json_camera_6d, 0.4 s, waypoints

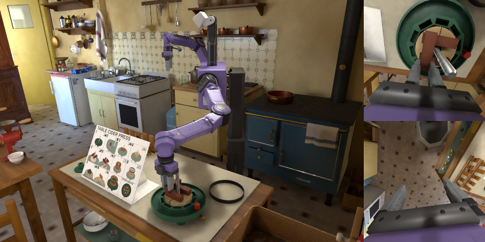R -93 -393 1929, 4 94 35, -14 35 -93, 94. L -61 280 1129, 4 93 35, 78 19 -60, 23. Base. Camera 794, -4 -94 -35
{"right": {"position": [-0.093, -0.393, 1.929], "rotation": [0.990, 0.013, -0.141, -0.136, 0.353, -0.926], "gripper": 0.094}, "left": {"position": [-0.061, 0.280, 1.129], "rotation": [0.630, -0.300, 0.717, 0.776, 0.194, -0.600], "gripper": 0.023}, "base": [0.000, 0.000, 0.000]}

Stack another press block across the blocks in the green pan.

{"right": {"position": [-0.094, -0.393, 1.929], "rotation": [0.990, 0.013, -0.141, -0.136, 0.353, -0.926], "gripper": 0.094}, "left": {"position": [-0.061, 0.286, 1.131], "rotation": [0.630, -0.299, 0.717, 0.776, 0.194, -0.600], "gripper": 0.000}, "base": [0.000, 0.000, 0.000]}
